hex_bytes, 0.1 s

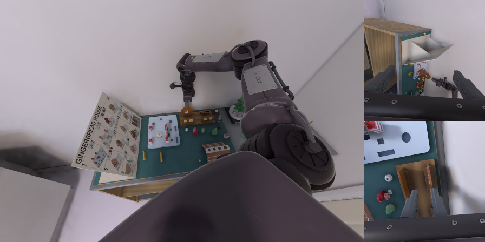R 32 568 581, 0 100 0, -5 0 100, 23. L -474 350 -180, 4 50 87, -10 -86 50, 110. Base. Head -38 52. Camera 715, 0 79 61, 100 0 0

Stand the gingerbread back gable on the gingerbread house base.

7E881682B8018047D5CA67FD804804800800800000800800800800800
